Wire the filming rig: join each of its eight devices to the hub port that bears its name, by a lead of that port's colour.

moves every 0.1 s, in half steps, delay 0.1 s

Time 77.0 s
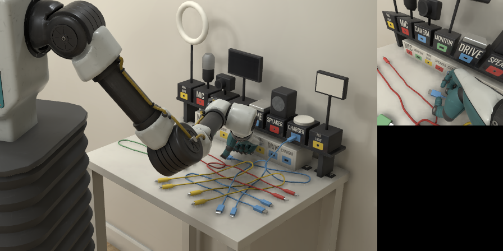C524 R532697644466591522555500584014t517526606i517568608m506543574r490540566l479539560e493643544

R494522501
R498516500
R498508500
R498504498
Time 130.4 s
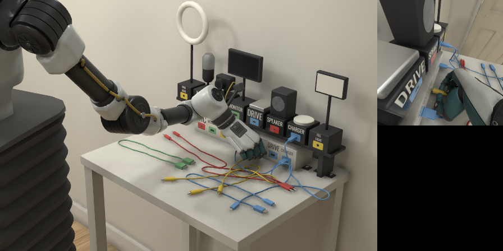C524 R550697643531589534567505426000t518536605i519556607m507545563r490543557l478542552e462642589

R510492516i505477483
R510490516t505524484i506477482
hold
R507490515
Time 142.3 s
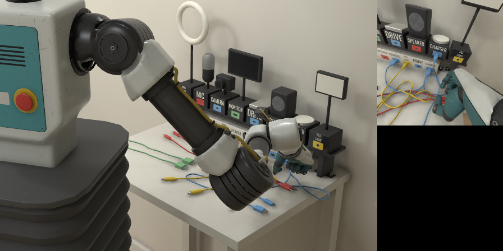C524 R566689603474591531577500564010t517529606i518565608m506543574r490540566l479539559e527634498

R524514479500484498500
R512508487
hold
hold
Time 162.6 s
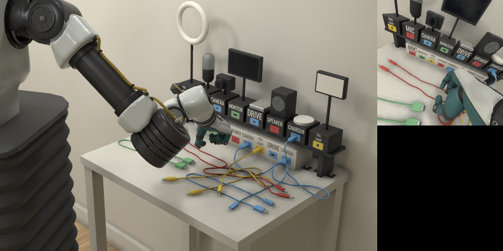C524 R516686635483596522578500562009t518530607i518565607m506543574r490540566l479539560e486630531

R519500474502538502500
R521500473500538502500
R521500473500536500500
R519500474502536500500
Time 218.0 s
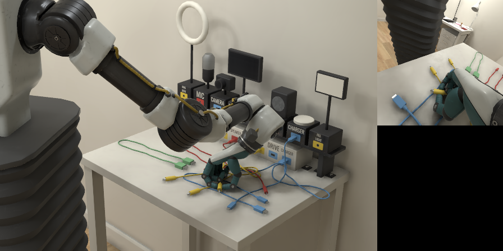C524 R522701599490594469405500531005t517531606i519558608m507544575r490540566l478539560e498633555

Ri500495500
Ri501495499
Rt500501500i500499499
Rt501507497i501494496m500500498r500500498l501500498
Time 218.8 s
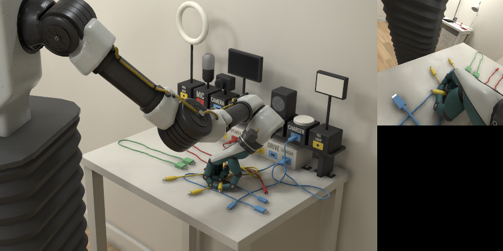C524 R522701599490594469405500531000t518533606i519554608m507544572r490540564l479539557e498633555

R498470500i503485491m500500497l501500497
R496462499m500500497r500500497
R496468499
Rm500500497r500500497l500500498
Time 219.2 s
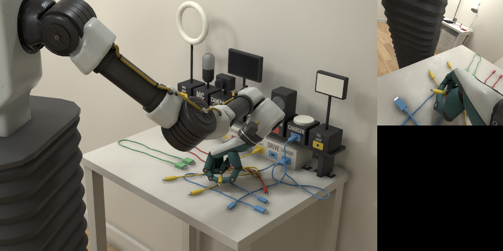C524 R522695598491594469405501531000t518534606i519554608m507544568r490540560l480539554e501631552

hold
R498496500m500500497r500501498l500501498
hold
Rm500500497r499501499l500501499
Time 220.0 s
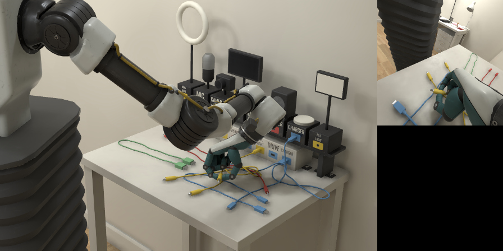C524 R522694600488594468407500537000t518534606i519554608m507545563r490541557l479541551e502630551

R497494515500532500500r500502499l500501500
R497494515498534500500
R495494515498534500500
R495494517500536500500
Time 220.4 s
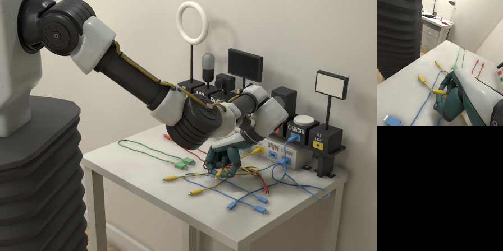C524 R522693603480594471419501558001t518534606i519554608m507545563r490543556l478542551e503628547

R497494517500536500500
R497494515500534502500
R495494515500534502500
R497494515500534500500
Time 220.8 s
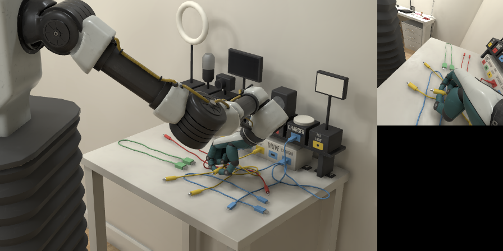C524 R521693607473593477436500577001t518534606i519554608m507545563r490543556l478542551e505624542

R497494517498534500500
R495494517498534502500
R495494517500534502500
R497494515500534500500
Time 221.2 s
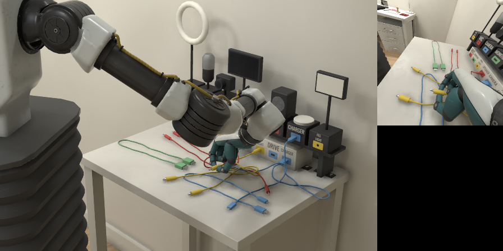C524 R520692610467593484457501590001t518534606i519554608m507545563r490543556l478542551e507620536

R495494515500534502500
R495494515500534502500
R495494517500536502500
R497496517500534500500
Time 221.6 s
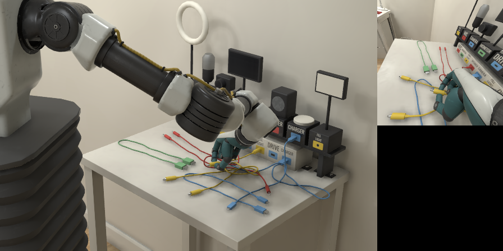C524 R520692614463592493482500598001t518534606i519554608m507545563r490543556l478542551e509615531

R497496515500534500500
R495494515500534500500
R495494517500534502500
R495496517500536502500
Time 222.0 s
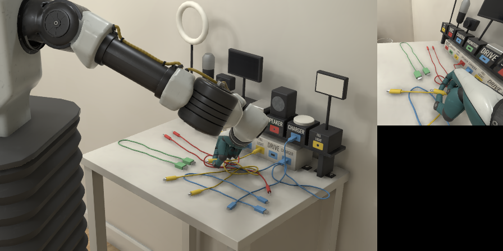C524 R519691618461592502507501600001t518534606i519554608m507545563r490543556l478542551e510610527

R495496517500536502500
R493496518500534502500
R493496518500534502500
R494496520502534500500
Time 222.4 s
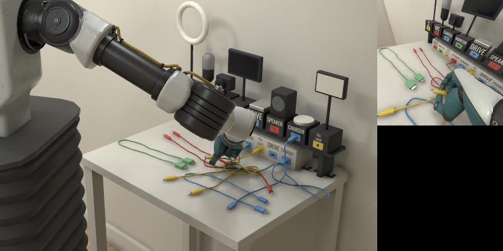C524 R519691622462592512532500595001t518534606i519554608m507545563r490543556l478542551e508611524

R494498520502534500500
R494498522502536502500
R494498522500536502500
R494498522500536500500
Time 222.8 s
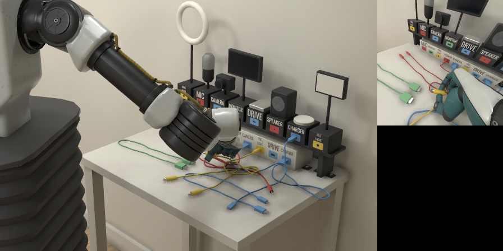C524 R518691626465591523555500584001t518534606i519554608m507545563r490543556l478542551e501621521

R494498522502534500500
R494498522502534502500
R494498522502534502500
R494500522502534500500
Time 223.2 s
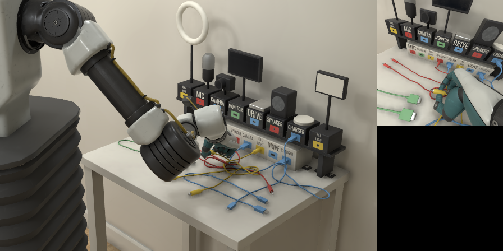C524 R517691631471590532574500567001t518534606i519554608m507545563r490543556l478542551e492633522

R494500522500536500500
R495500524500534500500
R495500524502534500500
R494500522502534500500
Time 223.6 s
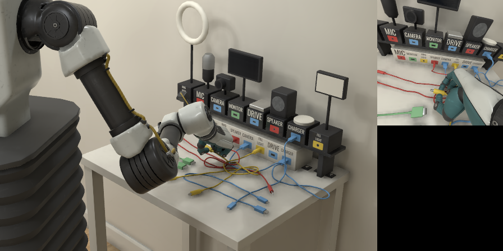C524 R517691636480590539589500546001t518534606i519554608m507545563r490543556l478542551e480644527

R494500522502534500500
R494500522502534500500
R494500522502534500500
R494500522502534500500
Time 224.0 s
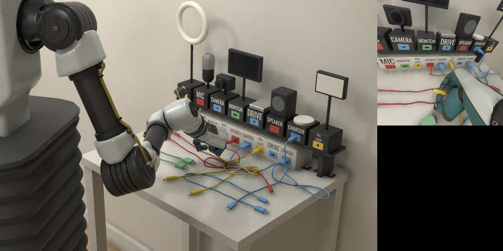C524 R516691640491589544597499522001t518534606i519554608m507545563r490543556l478542551e468653537

R495498524502534500500
R494498522502534500500
R492498522502534500500
R492498522502534500500
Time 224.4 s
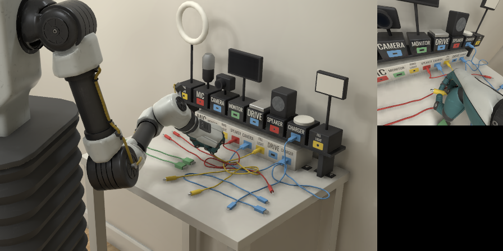C524 R516692645502588547600499497000t518534606i519554608m507545563r490543556l478542551e459657548

R495498524502534500500
R495500524502534500500
R494500522502534500500
R494498522500534500500
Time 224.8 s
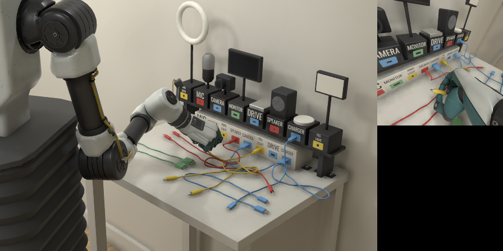C524 R515692650514588546596499472000t518534606i519554608m507545563r490543556l478542551e452658560

R494498522500534500500
R492498522502534498500
R494498522502534498500
R495498524502534500500
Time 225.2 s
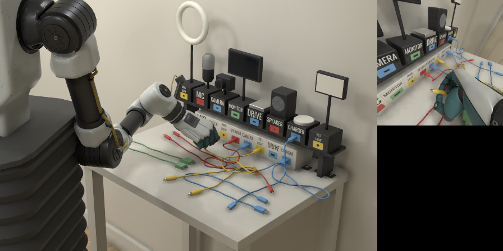C524 R515692654526587542586499449000t518534606i519554608m507545563r490543556l478542551e448656573

R499502527502532500500
R506508529502528498500
R517514531500518498500
R525518534500508500500
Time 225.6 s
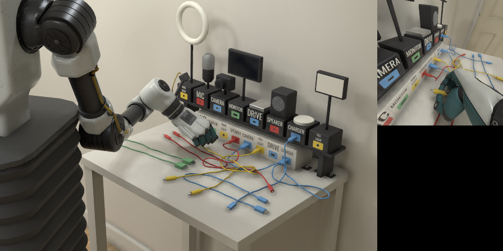C524 R516694660535586536573499431000t518534606i519554608m507545563r490543556l478542551e448652586

R529514531
R526506525
R515500513
R503496504
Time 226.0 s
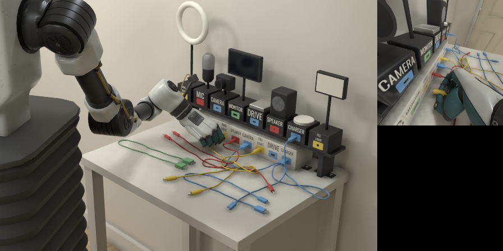C524 R522697666536586535571499430000t518534606i519554609m507545563r490543556l478542551e452646595

hold
hold
R500498500498506498500
R502500502494510499500
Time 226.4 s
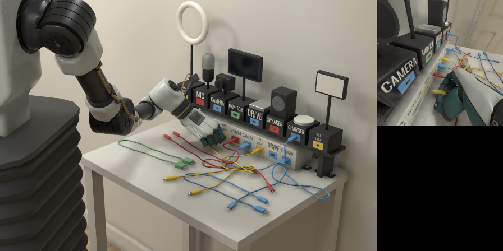C524 R523697666536586535571499430000t518534606i519554609m507545563r490543556l478542551e453645596

R505498503493512497500
R502498502493512497500
R502496502494512499500
R502496502494508499500
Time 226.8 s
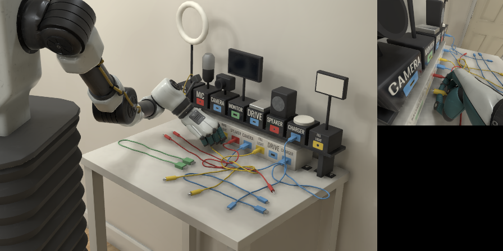C524 R524698667540588527565494424000t518534606i519554609m507545563r490543556l478542551e454641602

R504496501498504498500
R505496503
R505494505
R504492507
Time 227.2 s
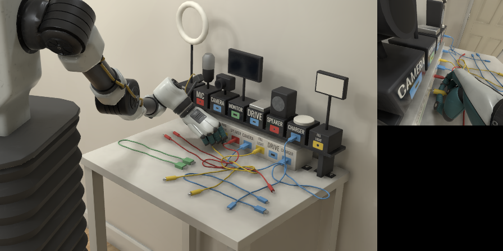C524 R525698667541588525562493422000t518534606i519554609m507545563r490543556l478542551e455636606

R503492505
R501492504500500500500
hold
hold
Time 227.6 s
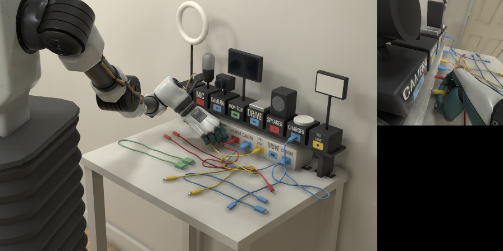C524 R526697668541588524562493422000t517535605i519555609m507545563r490543556l478542551e456635608

R499492506t503515492i504481488
R498490511500500500500t504523485i506475480
R501490514i506474479
R504490518t504523485
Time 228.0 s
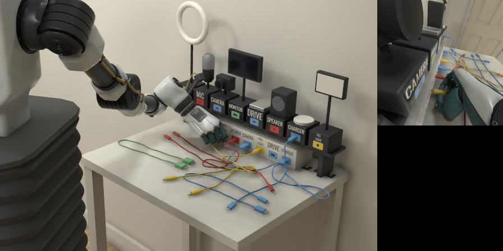C524 R525697668541588523562492422000t517536605i519555609m507545563r490543556l478542551e456634609

R508488521
R509486523
hold
hold
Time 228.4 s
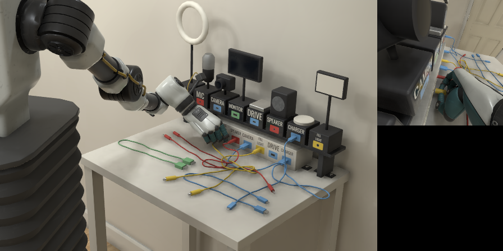C524 R526698669541588523561492422000t515537604i518556609m507545563r490543556l478542551e457629612

R503486516i507472478
hold
hold
R504488520
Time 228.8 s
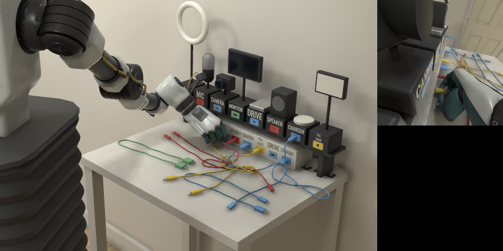C524 R526698670541588523562492422000t515539602i518556610m507545563r490543556l478542551e457629613

R505488524e514430546
Rt506518491i507472475e512442538
R505478513t505518491i507474473
hold
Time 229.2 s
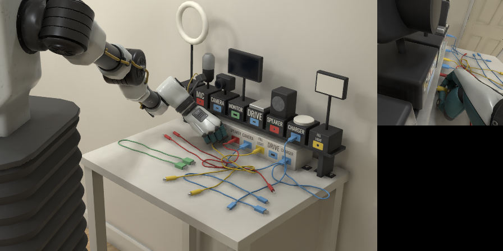C524 R526699671540589523562492422000t516542600i519552611m507546562r490543556l478542551e459621619

hold
Rt505515493i507477476
Rt503504501i503490488m500498504r500498504l501498502
Rt502492505i499508496m499497509r500496505l500499504
Rt502489504i499514497m499498511r500498505l501498505
Rt501486504i499512495m499499511r500499504l500499504
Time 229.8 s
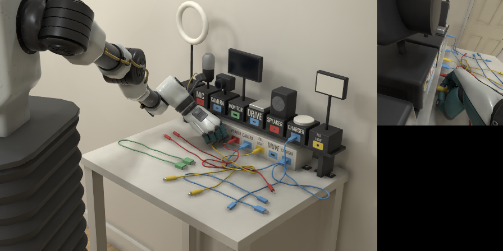C524 R526698672540588523562492422000t517539603i518559612m507544565r490540560l478540554e459620619

Rt500491503i500506495m500500508r500500504l500500502
Rt501494503i500503497m500500505l500500502
Rt502495503i500499500m500500505r500500502
Rt503495503r500500502l500500502
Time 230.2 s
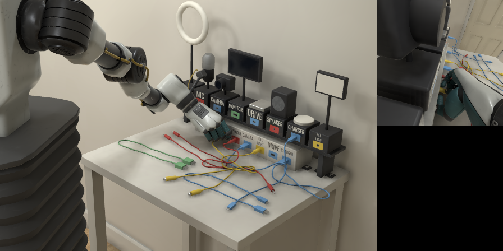C524 R527696673541588524562492422011t515530605i517569606m506543574r490540564l478540557e459619619

Rt504495503i500497502
R500498502502500500500m500501502e497516486
R498498500504498501500t505496502e490554463
R493496495507494503500l501499501e486580442
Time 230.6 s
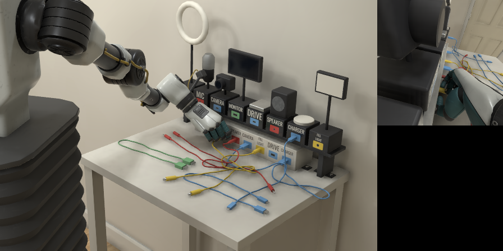C524 R527696673541588524562493422010t515529606i517566608m506543576r490540566l478540559e459621619

R489490486509494502500t506495502m500501501
R485486477509494502500i500499499m500501500
R486486470507492503500t501500500m500500499
R489490476504494501500t498503499m500500498
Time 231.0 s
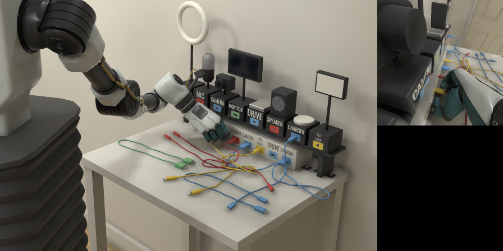C524 R525695670537587531566499425015t521524608i517566608m506544577r490540566l479539560e455637606

Rt497503499
R497496496t497503499
Rm500500499
hold
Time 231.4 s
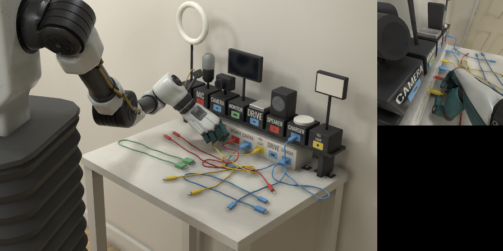C524 R524694668537587533567500426012t518528607i517565607m506544575r490540566l479539560e454642600

Rt499496500i499504501
R501488504502500500500t499491501i499509500
R504480509504500499500
R504482509t500495500
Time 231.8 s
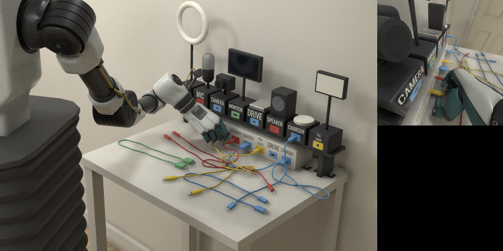C524 R525693669537587534567500426020t516523607i517571608m506544574r490540566l479539560e454642600

R500490502t500498499
R493490493500500498500
R485482485
R474480473500496500500
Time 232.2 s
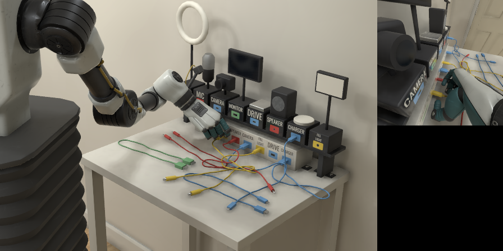C524 R524691669537586534567500426025t517520606i516574607m506544574r490540566l479539560e454642600

R465480460500494500500
R472482444500498500500
R488480431500506500500
R512480420498516500500
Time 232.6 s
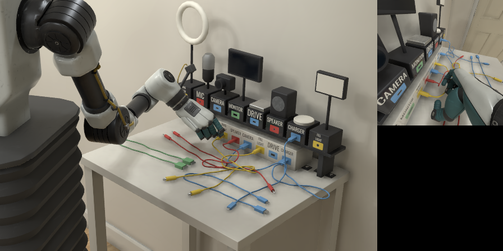C524 R519688659536586535569501427025t516519606i516574607m506544574r490540566l479539560e450649590

R530482416498522502500
R537484423498522502500
R535486430498522502500
R525488444498518502500
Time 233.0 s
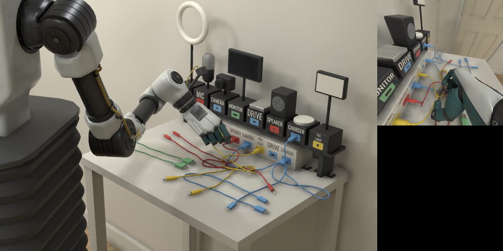C524 R525685642540587529557501418025t516519606i516574607m506544574r490540566l479539560e455653580

R520488457498514500500
R511492475498508500500
R502494491
R498496498
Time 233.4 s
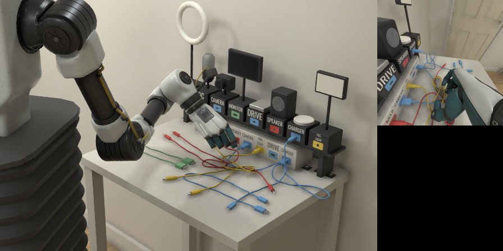C524 R529683634541588525550501414025t516519606i516574607m506544574r490540566l479539560e460653575

hold
hold
B502504499
B505511496
B510521493
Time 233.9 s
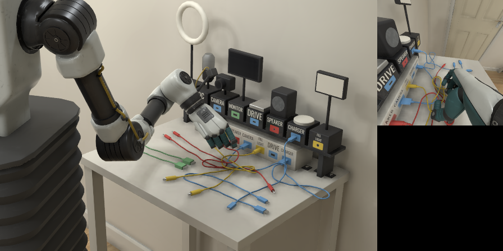C524 R529683634541588525550501413025t516519606i516574607m506544574r490540566l479539560e460653575

B514531491
B518540488
B522547485
B525552483
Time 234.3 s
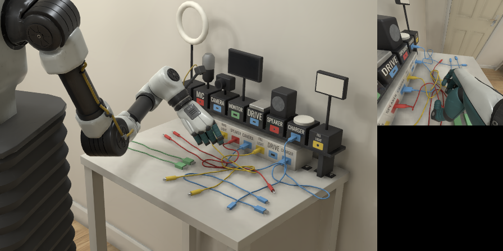C524 R519683640542588523547501412025t516519606i516574607m506544574r490540566l479539560e449653582

B527557482
B528560481
B529562481
B529562481
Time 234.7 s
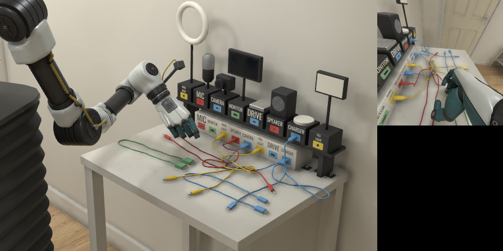C524 R502683651543588521542501409025t516519606i516574607m506544574r490540566l479539560e430653596

B528560481
B527557482
B525553483
B523548485
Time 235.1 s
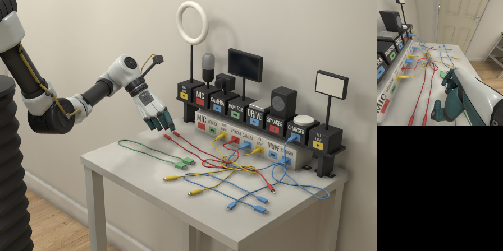C524 R486683663544588518537501407025t516519606i516574607m506544574r490540566l479539560e411653612

B519540487
B515532490
B510523493
B506514496
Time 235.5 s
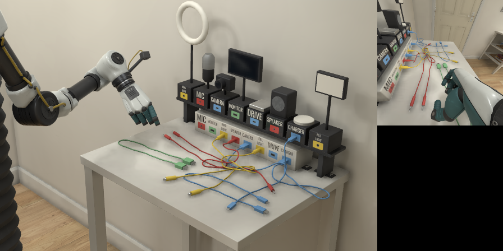C524 R475683672545588517534500406025t516519606i516574607m506544574r490540566l479539560e398653624

hold
hold
hold
hold
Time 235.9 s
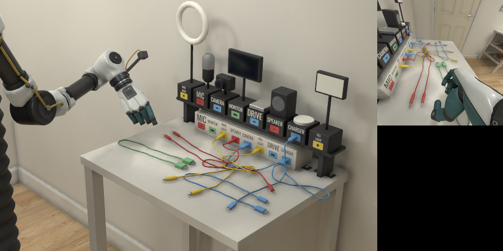C524 R474683672545588517533501406025t516519606i516574607m506544574r490540566l479539560e395653626

hold
R501498485500506500500
R513502465498512502500
R524506446498516502500
